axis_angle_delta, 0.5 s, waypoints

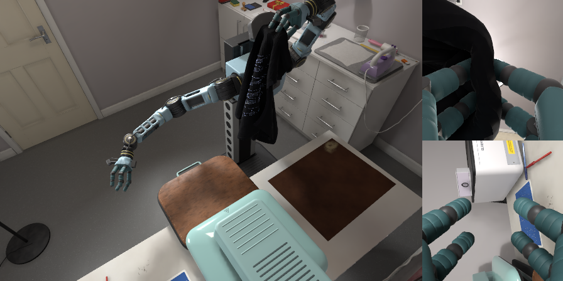R 192 -890 997, 77 -60 -21, -17 13 -98, 37, tips 19 -26 131, 19 26 131, -19 26 131, -19 -26 131. L 324 -184 1537, 0 -99 -13, 0 -13 99, 1, tips 18 0 128, 19 -16 129, -19 -18 130, -19 0 128. Camera 995 -825 1991, -59 31 -74, 53 85 -7

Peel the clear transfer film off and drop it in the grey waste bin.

right position: 0.0 0.0 2.9; index: 0.0 0.0 0.0; middle: 0.0 0.0 0.0; ring: 0.0 0.1 0.0
left position: 0.0 0.0 3.0; rotation: -0.96 0.26 0.12 0.1; gripper: 0.0; thumb: 0.0 -1.5 -0.9; index: 0.0 2.8 -1.5; middle: 0.0 2.9 -1.6; ring: 0.0 -2.6 -1.8
